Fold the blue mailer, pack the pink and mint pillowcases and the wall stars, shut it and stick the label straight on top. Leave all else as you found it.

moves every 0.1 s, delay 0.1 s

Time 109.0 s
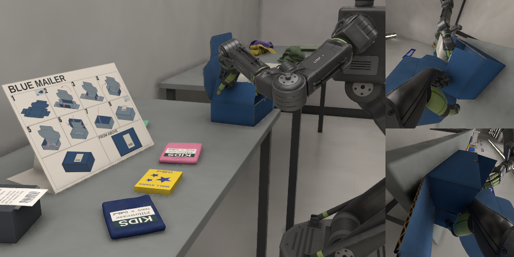C518 R556608696421549537457500410000t515544622i521556621m504556618r488573622l472575609e668583738 L530586635459584535451511414056t515489625i521419625m504416625r488417622l473414609e566567534

L509524514498496509500m500501500
L506527509499497508500i500496501
L503528504500498507500
L501527500501500505500i501496500
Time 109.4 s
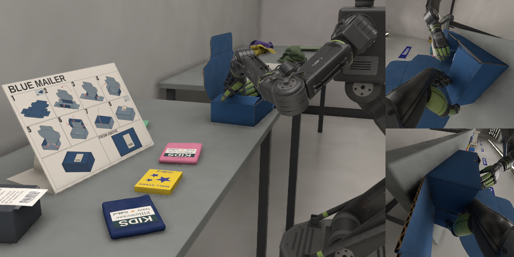C518 R557608696421549537457500410000t515544622i521556621m504556618r488573622l472575609e668583738 L533596640446579531455504411056t515489625i520418626m504417625r488417622l473414609e569572535

L500517499
L499506499500500501500
hold
hold
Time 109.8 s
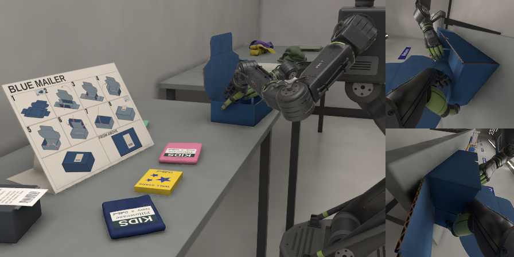C518 R557608696421549537457500410000t515544622i521556621m504556618r488573622l472575609e668583738 L533602640444576532454503411058t515489625i521415625m504417625r488417622l473414609e571574534

L499507502497499497500t500495500i501505500m500505500r500505500l500506500
L500513504494498493500
L499513503492498490500i501500500m500505500r500505500l500505500
L498511499491498489500t500496500i500497500m500505500r500505500l500505500
